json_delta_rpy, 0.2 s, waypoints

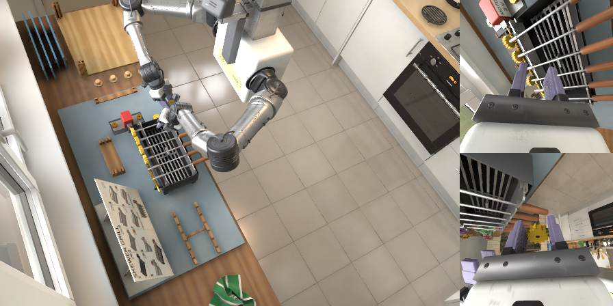R 342 -58 1039, -30 43 -85, -76 -64 -5, 38. L 419 76 1084, 26 -32 -91, -71 58 -41, 32. Base. Camera 757 857 2454, -34 -35 -87, -87 46 16

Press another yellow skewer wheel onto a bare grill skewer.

{"right": {"position": {"x": 12.2, "y": 19.2, "z": 16.0}, "rotation": {"roll": 6.3, "pitch": 5.8, "yaw": -2.7}, "grip": 0.30}, "left": {"position": {"x": -23.5, "y": -13.1, "z": 10.6}, "rotation": {"roll": -2.3, "pitch": -4.6, "yaw": -8.4}}, "base": {"forward": 0.0, "left": -0.1, "turn_left": 0.0}}
